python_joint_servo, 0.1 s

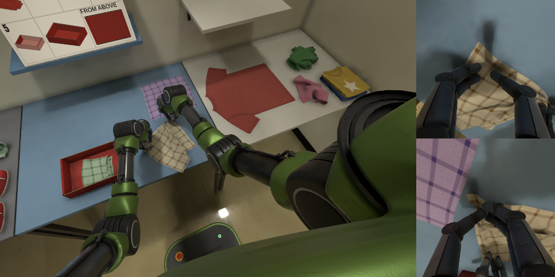R joints -9 32 57 17 -52 153, 708 -96 27, 0 0 -100, -86 -50 0, 0, tips 0 -7 145, 12 3 146, -12 4 147. L joints -17 18 76 11 -56 163, 622 42 17, 0 0 -100, 86 -51 0, 15, tips 0 17 145, 12 -16 146, -12 -16 147. Torso joints 653. Base. Camera 96 -28 842, 46 -21 -86, -41 -91 0
right.servo_j([-0.157, 0.553, 0.999, 0.300, -0.905, 2.664])
right.gripper.move(0.000)
right.move_thumb(0.000, -0.007, 0.145)
right.move_index(0.012, 0.003, 0.146)
right.move_middle(-0.012, 0.004, 0.147)
left.servo_j([-0.288, 0.321, 1.332, 0.192, -0.972, 2.842])
left.gripper.move(0.015)
left.move_thumb(0.000, 0.017, 0.145)
left.move_index(0.012, -0.016, 0.146)
left.move_middle(-0.012, -0.016, 0.147)
torso.move(0.653)
base.move(0.000, 0.000, 0.000)

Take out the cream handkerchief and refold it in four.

right.servo_j([-0.157, 0.553, 0.998, 0.299, -0.905, 2.664])
right.move_thumb(0.000, 0.018, 0.130)
right.move_index(0.012, -0.016, 0.136)
right.move_middle(-0.012, -0.016, 0.136)
left.servo_j([-0.244, 0.354, 1.279, 0.297, -0.988, 2.672])
left.gripper.move(0.017)
left.move_thumb(0.000, 0.018, 0.145)
left.move_index(0.012, -0.016, 0.147)
left.move_middle(-0.012, -0.017, 0.147)
